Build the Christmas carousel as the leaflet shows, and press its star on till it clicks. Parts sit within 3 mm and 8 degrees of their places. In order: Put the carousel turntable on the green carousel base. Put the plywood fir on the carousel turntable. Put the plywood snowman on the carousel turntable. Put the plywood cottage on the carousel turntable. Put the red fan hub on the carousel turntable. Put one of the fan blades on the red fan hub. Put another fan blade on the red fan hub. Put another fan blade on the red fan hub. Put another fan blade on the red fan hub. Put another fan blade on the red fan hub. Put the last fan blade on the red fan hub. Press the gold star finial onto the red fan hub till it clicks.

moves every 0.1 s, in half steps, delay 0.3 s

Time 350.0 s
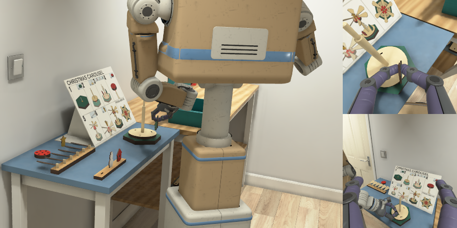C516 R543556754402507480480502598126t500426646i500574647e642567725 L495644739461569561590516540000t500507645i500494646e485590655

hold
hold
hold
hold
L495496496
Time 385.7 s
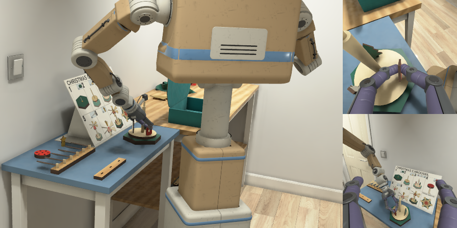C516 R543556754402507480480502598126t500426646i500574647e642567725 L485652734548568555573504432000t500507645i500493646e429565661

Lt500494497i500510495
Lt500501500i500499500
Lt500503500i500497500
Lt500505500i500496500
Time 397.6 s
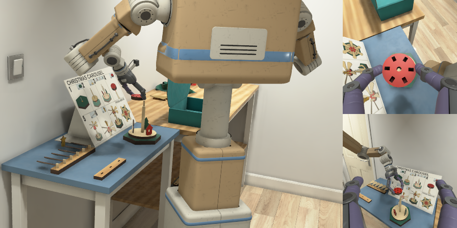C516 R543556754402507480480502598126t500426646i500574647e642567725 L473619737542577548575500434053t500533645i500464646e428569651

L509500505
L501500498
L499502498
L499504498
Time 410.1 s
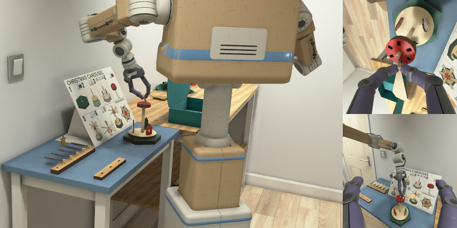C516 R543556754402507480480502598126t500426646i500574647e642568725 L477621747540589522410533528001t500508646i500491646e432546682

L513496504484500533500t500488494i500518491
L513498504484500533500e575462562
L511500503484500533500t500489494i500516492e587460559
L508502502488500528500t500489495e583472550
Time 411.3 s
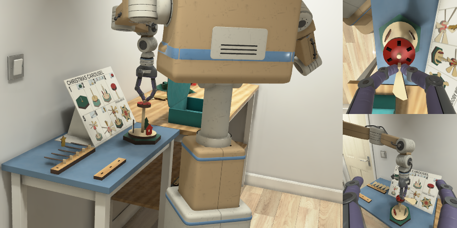C516 R543556754402507480480502598126t500426646i500574647e642568725 L480623748502600503403502525001t500508646i500491646e457536700

hold
L498498493
L496498493
hold
hold
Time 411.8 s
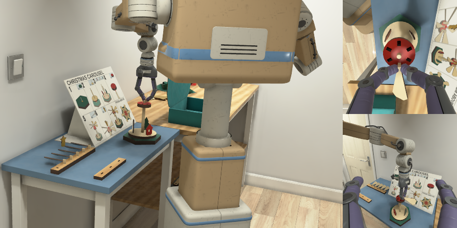C516 R543556754402507480480502598126t500426646i500574647e642567725 L480623748502600503403502525001t500508646i500491646e457536700

hold
Lt500494498i500508497
Lt500500501i500501500
Lt500502500i500498500
Lt500504499i500496499
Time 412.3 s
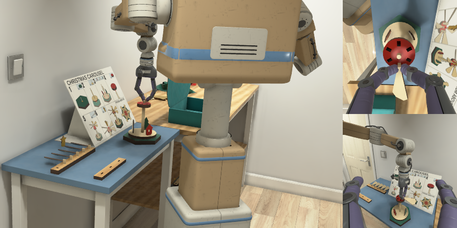C516 R543556754402507480480502598126t500426646i500574647e642567725 L480623748503600503403502525001t500508646i500491646e457536700

Lt500503499i500497500
Li500498500
Lt500502500
hold
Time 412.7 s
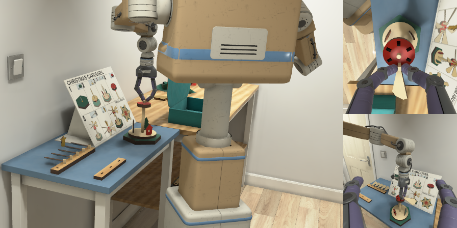C516 R543556754402507480480502598126t500426646i500574647e642567725 L480623748503600503403502525006t500511646i500489646e457536700

L499486496
L499466496t500501500e498474506
L489460480500494500500i500499501e474466496
L471474451500482500500e443474483
L455496428500472500500e426484469
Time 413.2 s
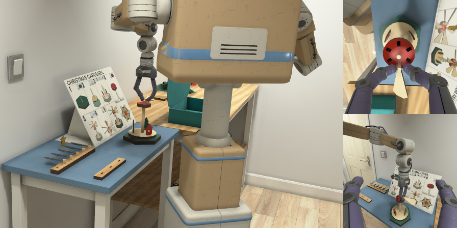C516 R543556754402507480480502598126t500426646i500574647e642568725 L480623748503600503403502525011t500514646i500487646e456536700

L446512415498466499500e424490460
L446522410496464499500e427500451
L447524411499464498500
L447524411498464499500
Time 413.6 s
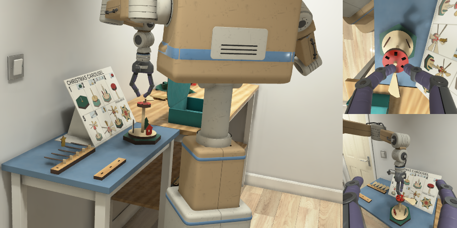C516 R543556754402507480480502598126t500426646i500574647e642568725 L474618740501600504401501514012t500515646i500486647e445530696

L446524410498464499500
L445524412498466499500
L447526413498466499500
L447528411498464499500
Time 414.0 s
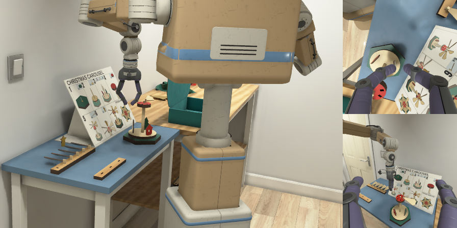C516 R543556754402507480480502598126t500426646i500574647e642568725 L463623721501600504401501486012t500515646i500486647e428532683

L446528410498462499500
L446528415498464499500
L448530415498466499500
L449530414498464499500
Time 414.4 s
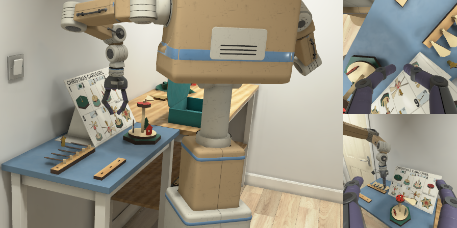C516 R543556754402507480480502598126t500426646i500574647e642568725 L451629703501600503408502461012t500515646i500486647e417536667

L450530418500464500500
L448532415500464500500
L448534415498466499500
L450534416498466499500
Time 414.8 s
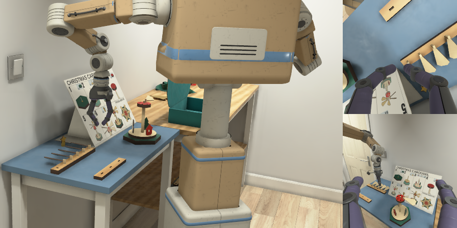C516 R543556753402507480480502598126t500426646i500574647e642568725 L439636684500600502422501437012t500515646i500486647e410537648

L450534418499464502500
L450532418499464502500
L450532418500466500500
L459534429500470500500
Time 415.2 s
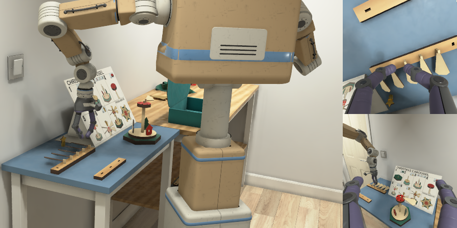C516 R543556753402507480480502598126t500426646i500574647e642568725 L427644666500600500441501419012t500515646i500486647e408536631

L474538455500480500500
L487538475500490500500
L497536491
L501524498
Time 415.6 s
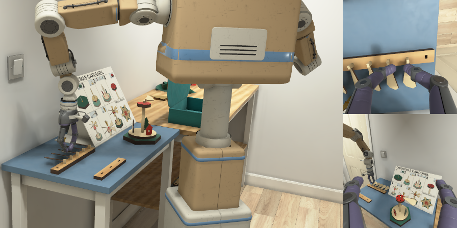C516 R543556753402507480480502598126t500426646i500574647e642568725 L416652650500600500464500407012t500515646i500486647e409534622

L502508499
hold
hold
hold
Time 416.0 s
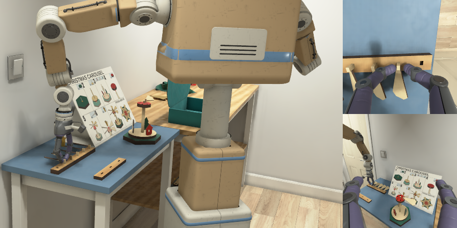C516 R543556754402507480480502598126t500426646i500574647e642568725 L414660647500600500468500405012t500515646i500486647e409539624

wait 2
L504498501
L505498504
hold
L502496499
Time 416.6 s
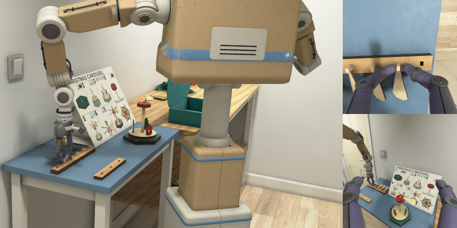C516 R543556753402507480480502598126t500426646i500574647e642568725 L414660647500600500468500405012t500515646i500486647e409539624

hold
Lt500497501i500504500
Lt500496501i500506500
Lt500495500
Lt500494500i500506500
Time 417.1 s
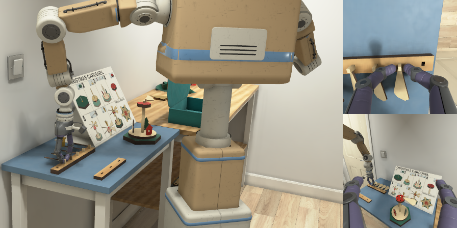C516 R543556753402507480480502598126t500426646i500574647e642568725 L415660647500600500468500405012t500515646i500486647e409539624

Lt500497498i500504498
Lt500488494i500519490
Lt500479488i500531480
Lt500475485i500536475
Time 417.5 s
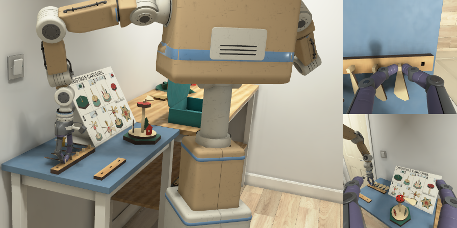C516 R543556753402507480480502598126t500426646i500574647e642568725 L415660647500600500468500405003t500510647i500490647e409539624

Li500535476
L502486499
L502472501
L512456516504502501500
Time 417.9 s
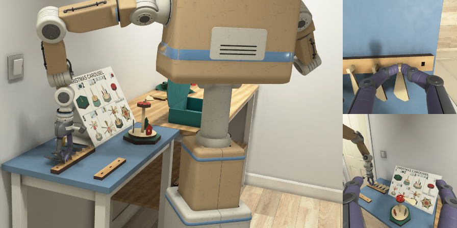C516 R543556753402507480480502598126t500426646i500574647e642568725 L415661647500600500468500405000t500508645i500492646e409539624

L525444535506506502500
L538432555508510502500
L545426566510512503500
L548426571511512503500
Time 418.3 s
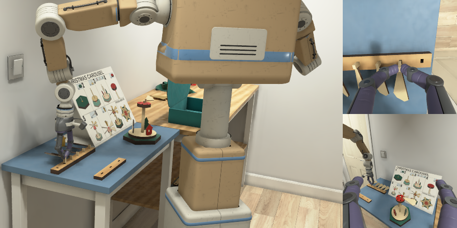C516 R543556753402507480480502598126t500426646i500574647e642568725 L416656648500600501467501406000t500508645i500492646e409536622

L549432573511512503500
L552440578512512502500
L554446583512512502500e496506555
L556454586511512503500e496508574
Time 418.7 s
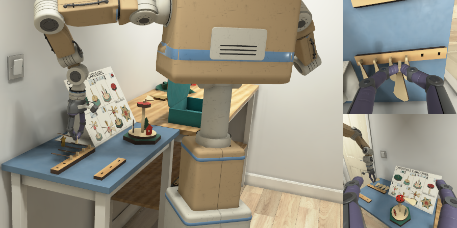C516 R543556753402507480480502598126t500426646i500574647e642568725 L424641662498600508460507409000t500508645i500492646e408531621

L557464588511512503500
L558470591511512503500
L560474591511512503500
L560476591512512502500
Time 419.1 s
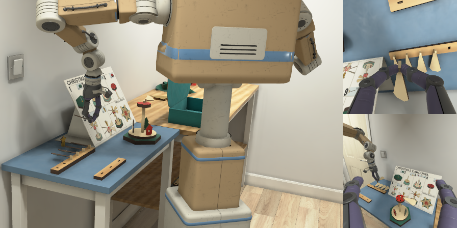C516 R543556753402507480480502598126t500426646i500574647e642567725 L435629680497598517451514414000t500508645i500492646e407532631

L558476591512512502500
L558476591511512503500
L559476589511512503500
L559476589511512503500
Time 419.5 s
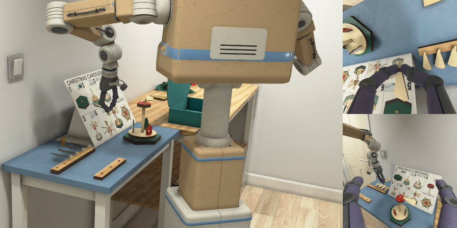C516 R543556754402507480480502598126t500426646i500574647e642567725 L448624700497597526443520420000t500508645i500492646e411536651

L560476591514512502500e548496577
L560474593514512502500
L557476588511512503500
L549486573510510503500
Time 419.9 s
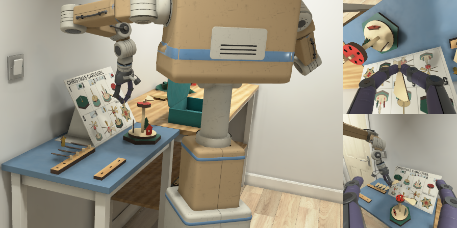C516 R543556754402507480480502598126t500426646i500574647e642567725 L460619720498594534436524427000t500508645i500492646e419538669

L534500554508506500500
L520514531506504500500
L506524508
L499518498
